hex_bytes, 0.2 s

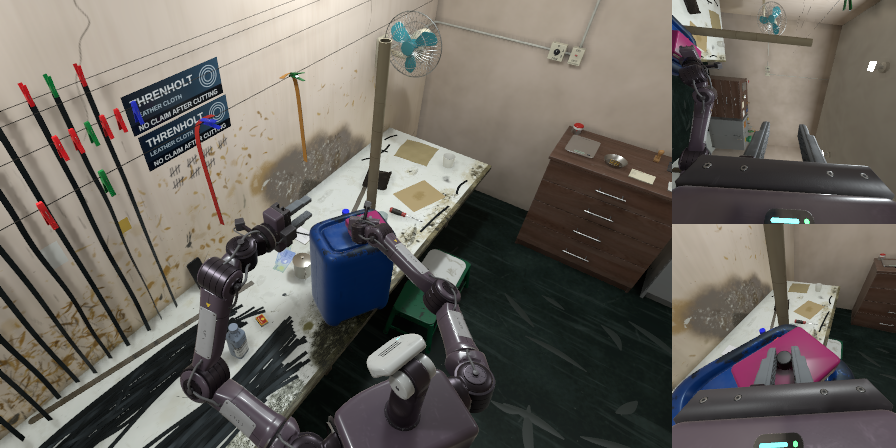R 131 1154 1239, 16 48 86, 98 0 -18, 20. L -68 722 812, 65 0 76, 0 -100 0, 40. Base. Camera 1706, 1 69 72, 100 -1 0

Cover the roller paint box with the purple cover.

7CB7FB81D800800800FFF800800800800800800A2E800800800
